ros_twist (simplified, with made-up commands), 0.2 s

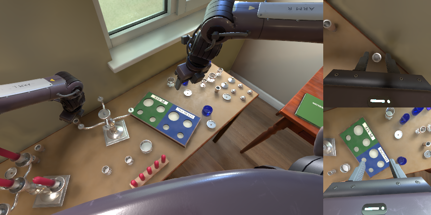R 506 -206 1050, 25 7 -97, 26 -97 0, 62. L 588 319 860, 23 44 -87, 89 -46 0, 43. Base. Camera 127 -17 1499, 54 -13 -83, -23 -97 0

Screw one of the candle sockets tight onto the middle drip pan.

right_twist: {linear: {x: -0.002, y: -0.001, z: 0.001}, angular: {x: 0.00, y: 0.00, z: 0.00}}
right_gripper: {position: 0.062}
left_twist: {linear: {x: -0.002, y: 0.000, z: 0.001}, angular: {x: 0.00, y: 0.00, z: 0.00}}
left_gripper: {position: 0.043}
cmd_vel: {linear: {x: 0.000, y: 0.000}, angular: {z: 0.00}}
